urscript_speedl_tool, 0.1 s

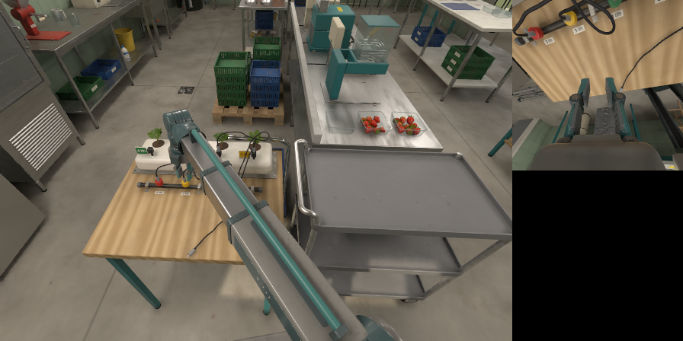R -261 664 620, -12 99 -2, 95 10 -31, 27. Base. Camera 882, 0 72 70, 100 0 0

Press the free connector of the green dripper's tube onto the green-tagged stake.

speedl(in_tool([-0.103, 0.140, 0.146, 0.02, -0.91, 0.31]), a=5)
rq_move(184)
set_base([0.000, 0.000, 0.00])
